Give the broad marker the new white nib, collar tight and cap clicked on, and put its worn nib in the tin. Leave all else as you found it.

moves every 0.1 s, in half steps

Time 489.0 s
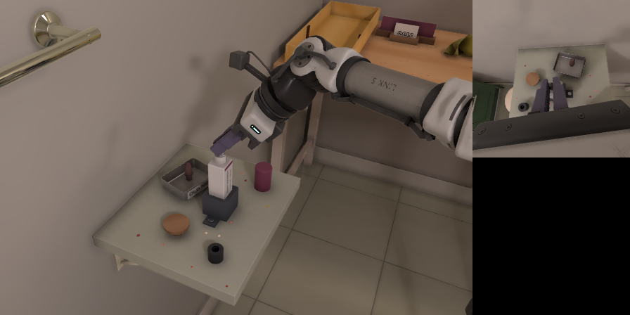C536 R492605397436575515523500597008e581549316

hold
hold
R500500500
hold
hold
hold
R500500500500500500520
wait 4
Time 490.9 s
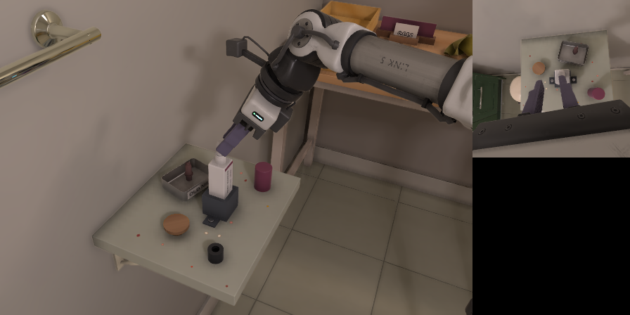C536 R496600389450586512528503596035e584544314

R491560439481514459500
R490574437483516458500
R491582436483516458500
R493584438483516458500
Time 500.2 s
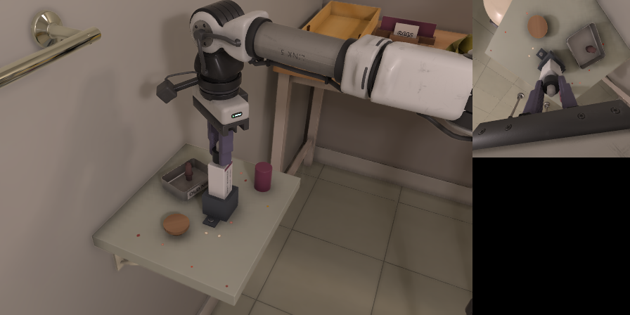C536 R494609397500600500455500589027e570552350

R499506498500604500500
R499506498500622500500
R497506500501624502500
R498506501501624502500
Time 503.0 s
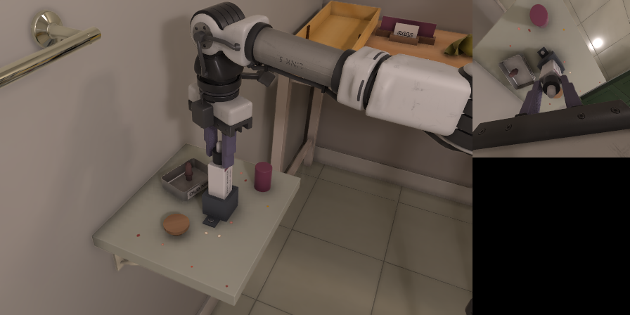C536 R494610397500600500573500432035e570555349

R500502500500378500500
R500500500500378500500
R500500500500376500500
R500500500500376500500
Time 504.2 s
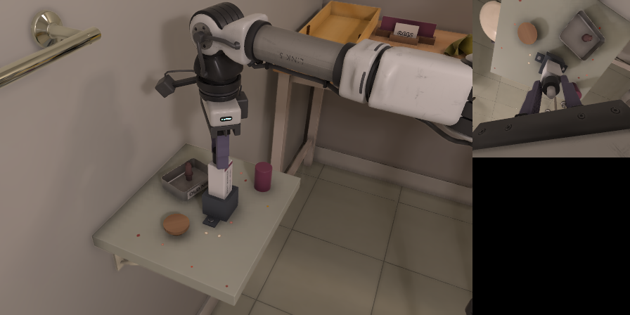C536 R494610397500600500467500594035e570553349

R500500500498376501500
R500500500498378501500
R500498500500378500500
R500498500500376500500
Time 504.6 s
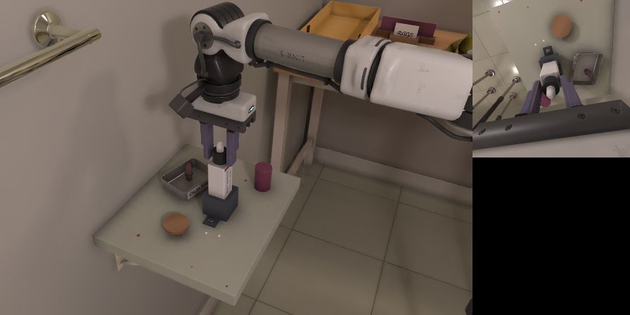C536 R494610397500600500406500535035e570551350

R500500500500376500500
R500500500498376501500e502486503
R500500500498384501466
R500500500500426500500
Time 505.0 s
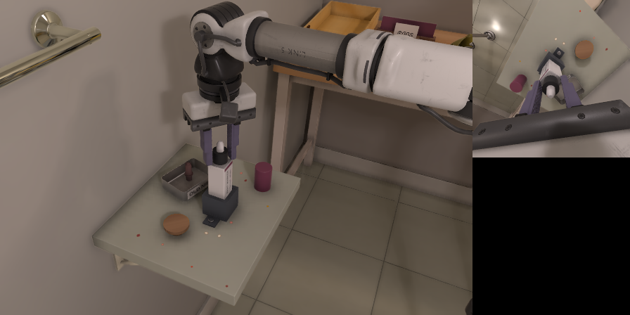C536 R494610397500600500413500450035e571549350

hold
R500500500500496500500
hold
hold
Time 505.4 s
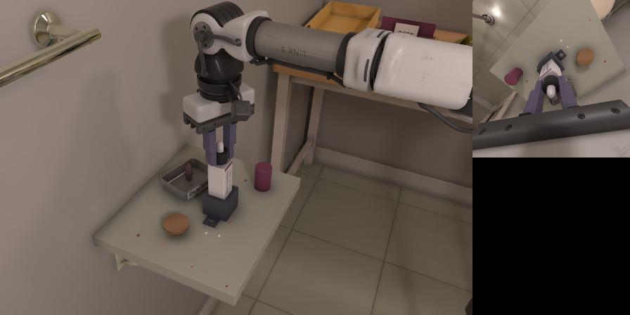C536 R494610397500600500420500440027e571549350

hold
hold
R500500500500546500500
R500500500502592499500
R500500500502612499500
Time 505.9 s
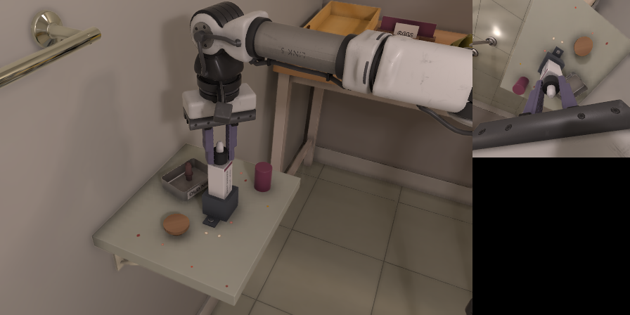C536 R494610397500600500403500477027e571550350

R500500500500614500500
R500500500500614500500
R500500500500614500500
R502500499500616500500
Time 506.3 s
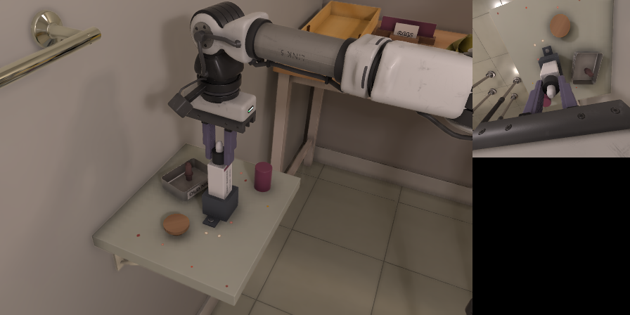C536 R494610397500600500417500556027e570551350

R502500499500616500500
R500500500499614498500
R500500500499614498500
R500500500499616498500
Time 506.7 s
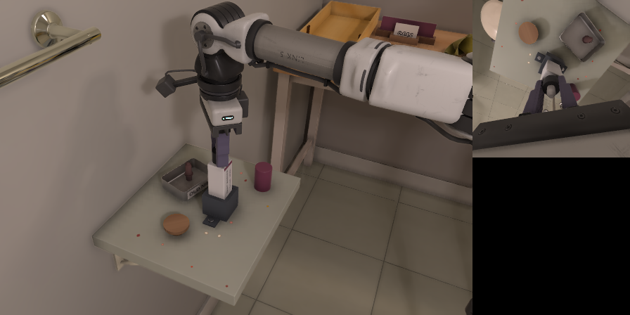C536 R494610397500600500485500599027e570552349

R500500497502616499500
R499500498500614500500
R500500500500614500500
R500500500498614501500
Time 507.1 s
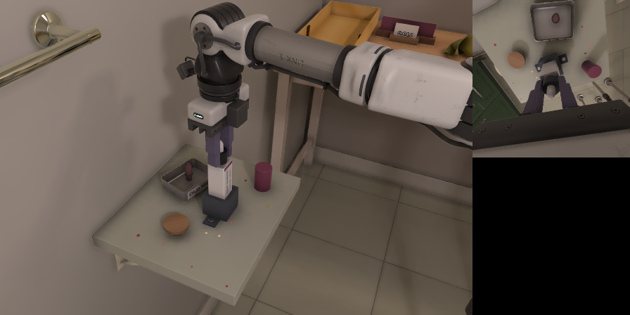C536 R494610397500600500562500578027e570554349

R500500500500616500500
R499500498500616500500
R499500498500614500500
R500500500498614501500
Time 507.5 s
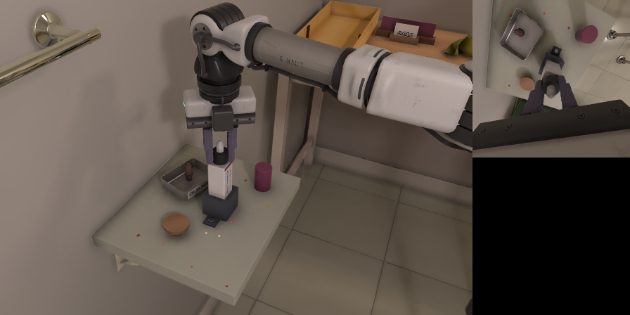C536 R494610397500600501600500508027e570555349

R500500500498614501500
R497500500500616500500
R497500500500616500500
R500500500500614500500
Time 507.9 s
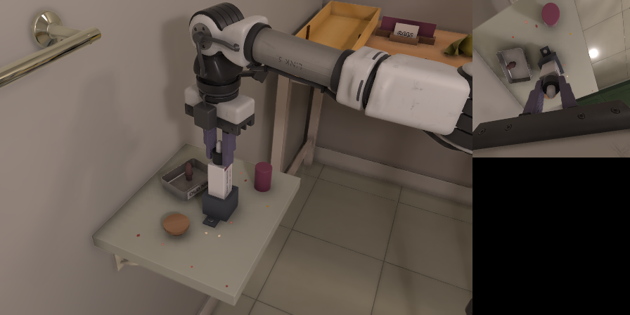C536 R494611397500600500573500432027e570556349

R500500500501614502500
R500500500501616502500
R500500500500616500500
R498500501500614500500
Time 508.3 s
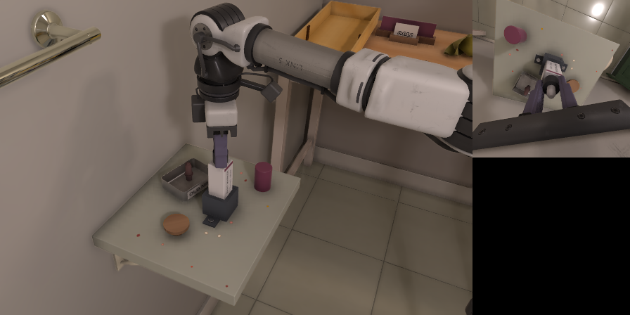C536 R494611397500600500501500400027e570556349

R500500500500478500500
hold
hold
hold
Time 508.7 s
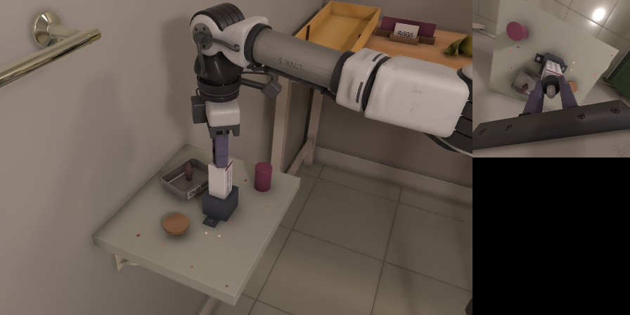C536 R494611397500600500519500402027e570556349

hold
R500500500500516500500
R500500500500534500500
R500500500500540500500
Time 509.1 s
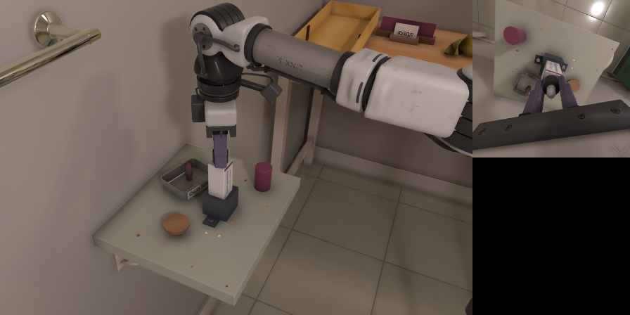C536 R494611397500600500506500400027e570556349

R500500500500538500500
R500500500500528500500
hold
hold
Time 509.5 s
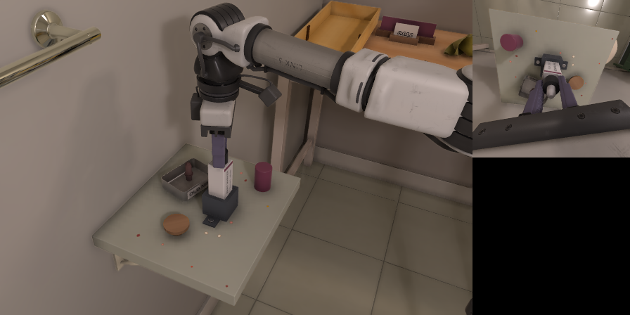C536 R494611397500600500493500400027e570556349

R500500500500506500514
hold
hold
hold
hold
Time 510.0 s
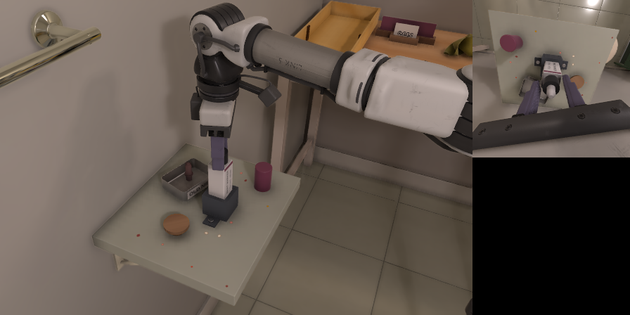C536 R494611397500600500491500400041e570556349

hold
R502498499
R502486499
R500468500501500502500
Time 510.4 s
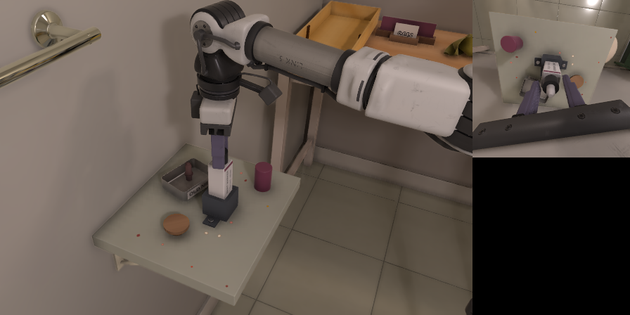C536 R494609397500600500491500400041e570556349

R505450504502502506500
R513446507503502510516
R529480515505504519500
R541520521509508528500
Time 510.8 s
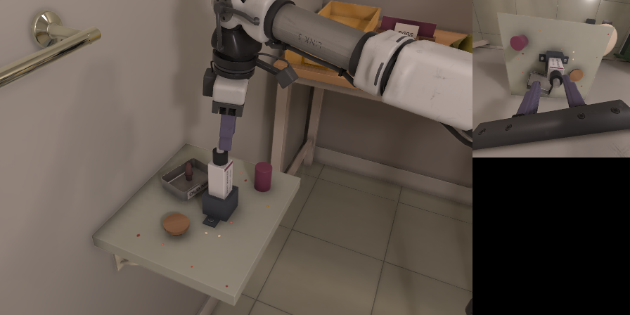C536 R498602399490599502488501401041e571551342

R552548525511510534500
R560554529513510540500
R567556534511510544500
R570556535511512544500
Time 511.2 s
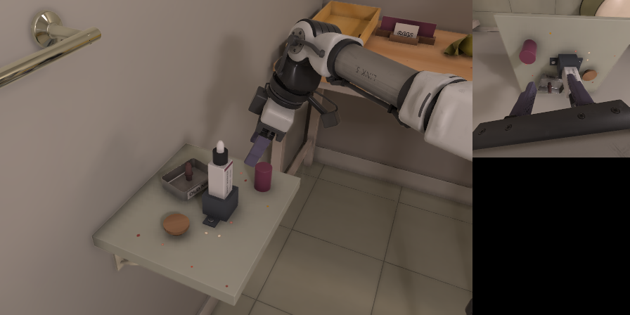C536 R510613405461591510480503402057e577553323

R567554534510512543500e518524454
R563554533509510541500e510538470
R545546529507508532500e503538485
R519538521505504519500
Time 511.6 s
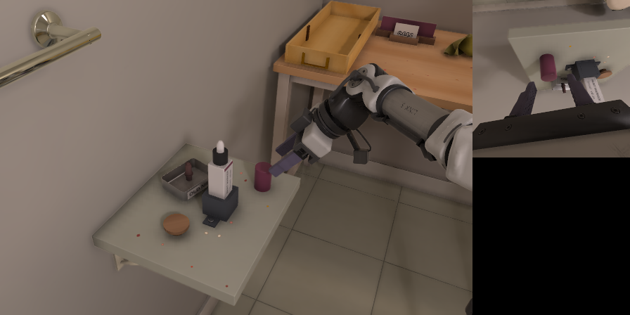C536 R521624412439578518473501404057e579559316

R499526511502502509500
R495512504
hold
hold
hold
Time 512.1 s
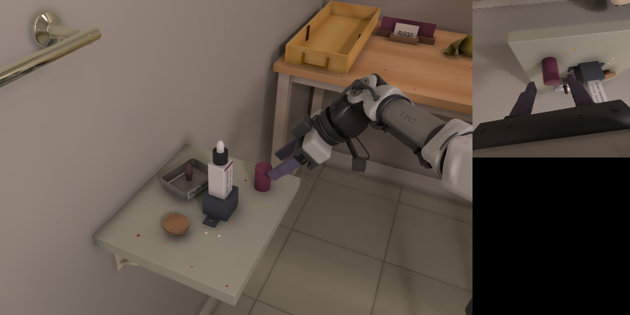C536 R520627412438576518473501404057e579562317

R491510502
R482520506498500501500
R473532511
R469540512
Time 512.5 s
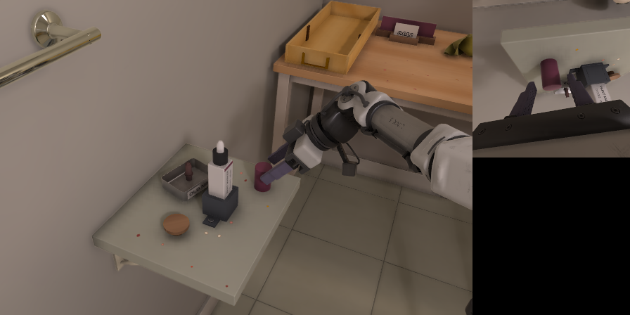C536 R516631414437576518473500404057e578564319

R472536509
R480526507
R490514503
R496506501
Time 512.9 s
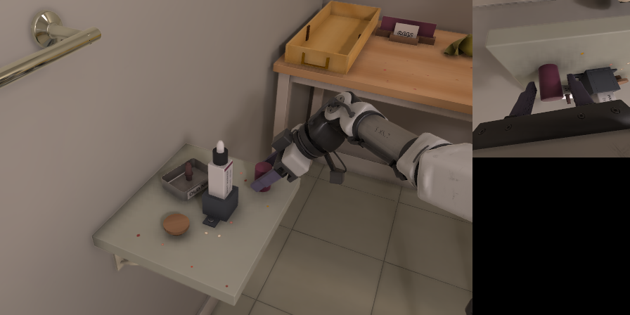C536 R512636415437576518473500404057e576568322

hold
R500500500500500500460
R500500500500500500460
R500500500500500500460
hold
R500498500500500500460
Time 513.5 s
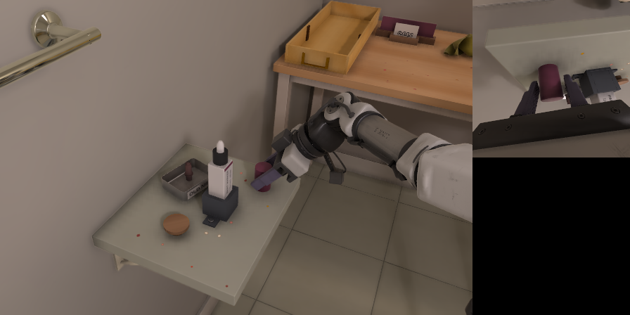C536 R512636415437576518473500404038e576568322

R500498500500500500462
hold
hold
R500498500
R500484500
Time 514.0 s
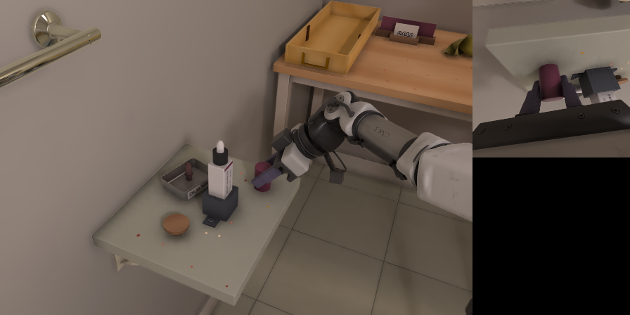C536 R512636415437576518473500404034e576568322

R499466498
R494438495
R486416488
R474402479
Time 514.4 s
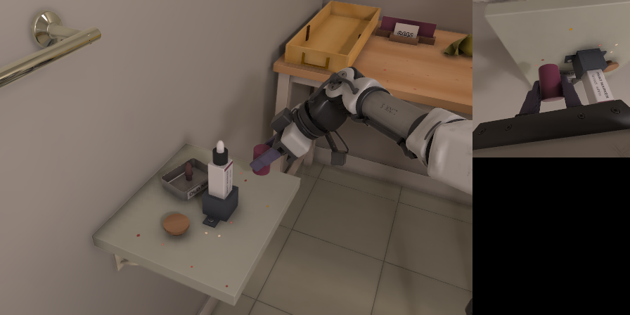C536 R510622413437576518473500404034e577560321

R464400472
R457400467e513454485
R455404464500498500500
R446414456500496500500
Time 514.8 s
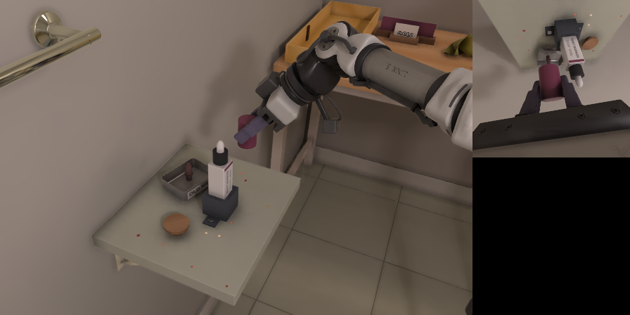C536 R502601406437576517474500404034e580550317

R438428452498494501500
R443464455500492500500
R457500467500494500500
R478526481
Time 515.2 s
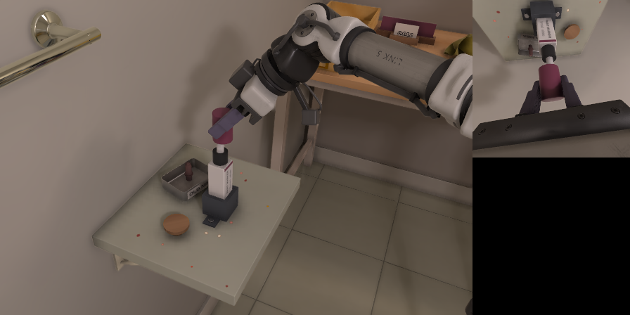C536 R491595397437576515478500403034e581547316

R492532493
R500522500
hold
hold
R500500500
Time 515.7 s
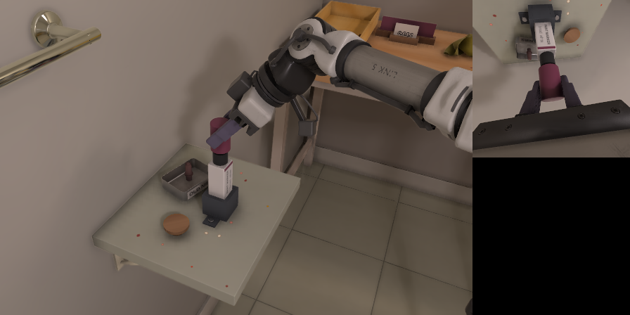C536 R491599397437576515478500403034e581549316

hold
R500504500
R500508500
R500510500
R500512500
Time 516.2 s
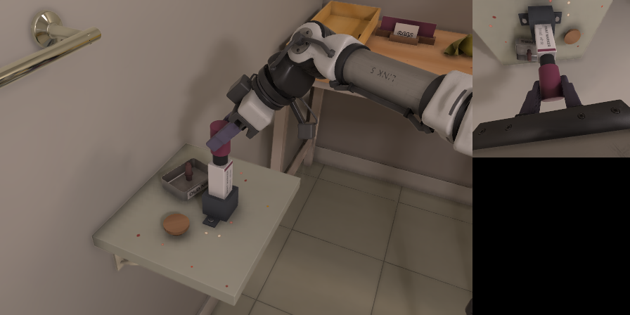C536 R491601397437576515478500403034e581549316

R500512500
R500512500
R500510500
R500510500
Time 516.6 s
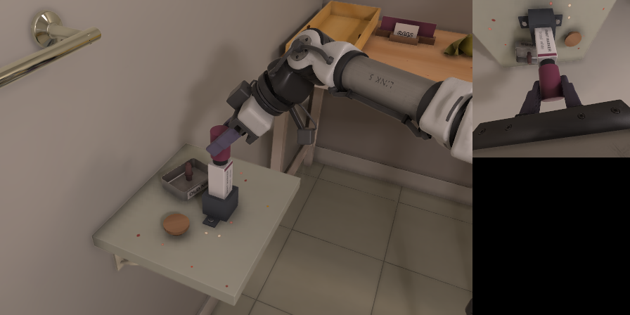C536 R491603397437576515478500403034e581551316

R500512500
R500512500
R500512500
R500512500
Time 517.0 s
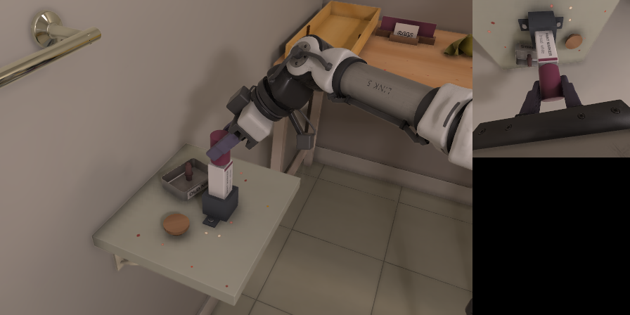C536 R491606397437576515478500403034e580552316

R500512500
R501512502
R500516500
R500522500
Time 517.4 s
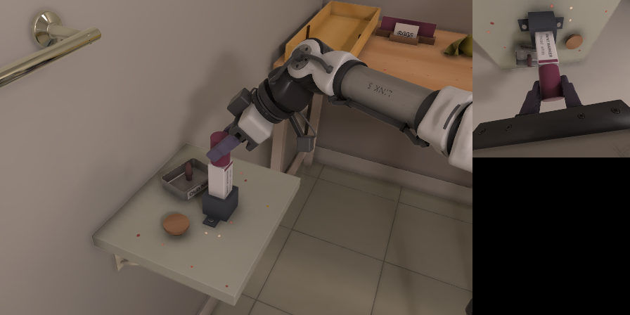C536 R491606397436575515478500403034e580552316

R500526500
R500532500
R500536500
R500540500
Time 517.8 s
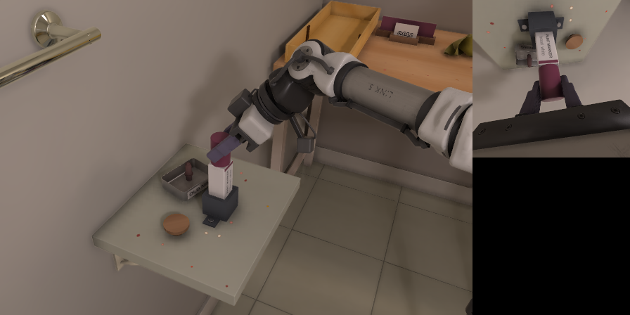C536 R491606397435575515478500403034e580553316

R500544500
R500550500
R500554500
R497506500499500498500
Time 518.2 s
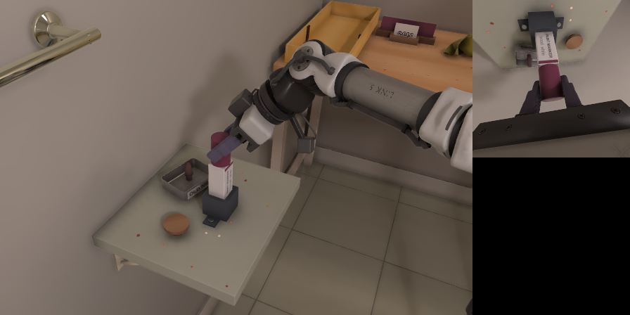C536 R491606397435575515478500402034e580553316

hold
hold
R500506500500500500500
hold
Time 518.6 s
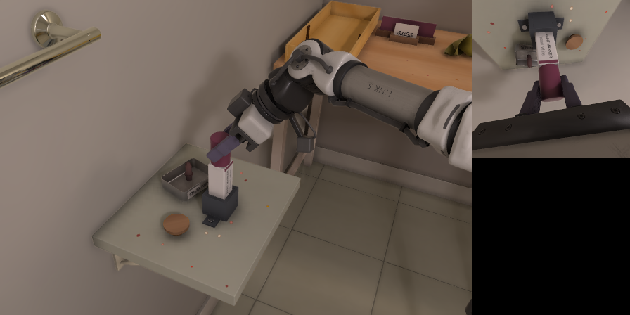C536 R491606397436575515478500402034e580552316

hold
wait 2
R500504500499500498522
hold
hold
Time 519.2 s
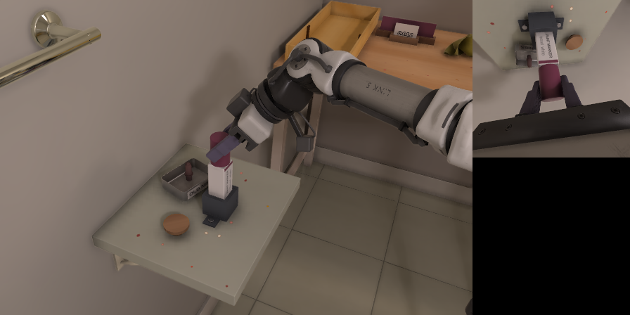C536 R491606397436576514478500402034e580552316

hold
hold
hold
R503498500
